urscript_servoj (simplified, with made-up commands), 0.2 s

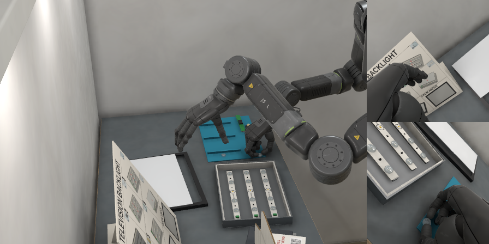R joints -14 35 -11 117 24 -58 10, 339 -256 800, -2 -1 -100, 97 26 -2, 2, tips 18 34 106, 19 59 107, 7 44 73, -10 40 65, -21 39 59. L joints 58 15 -47 94 26 -97 47, 553 64 1053, 0 0 -100, -100 0 0, 96, tips 15 12 123, 21 -106 124, 4 -106 125, -13 -107 122, -28 -104 102. Torso joints 383. Base. Camera 685 1439 1827, -5 -89 -46, -99 9 -5
right: servoj([-0.2434, 0.6138, -0.1922, 2.0482, 0.4210, -1.0133, 0.1785])
right: rq_move(248)
right: set_thumb([0.018, 0.034, 0.106])
right: set_index([0.019, 0.059, 0.107])
right: set_middle([0.007, 0.044, 0.073])
right: set_ring([-0.010, 0.040, 0.065])
right: set_little([-0.021, 0.039, 0.059])
left: servoj([1.0135, 0.2626, -0.8248, 1.6325, 0.4456, -1.6932, 0.8168])
left: rq_move(0)
left: set_thumb([0.015, 0.012, 0.123])
left: set_index([0.021, -0.106, 0.124])
left: set_middle([0.004, -0.106, 0.125])
left: set_ring([-0.013, -0.107, 0.122])
left: set_little([-0.028, -0.104, 0.102])
set_torso([0.383])
set_base([0.000, 0.000, 0.0000])

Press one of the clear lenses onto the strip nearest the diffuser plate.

right: servoj([-0.2440, 0.6155, -0.1925, 2.0545, 0.4214, -1.0227, 0.1809])
right: rq_move(255)
right: set_thumb([0.018, 0.038, 0.105])
right: set_index([0.019, 0.055, 0.106])
right: set_middle([0.007, 0.044, 0.070])
right: set_ring([-0.010, 0.040, 0.063])
right: set_little([-0.020, 0.039, 0.056])
set_base([0.000, 0.000, -0.0002])
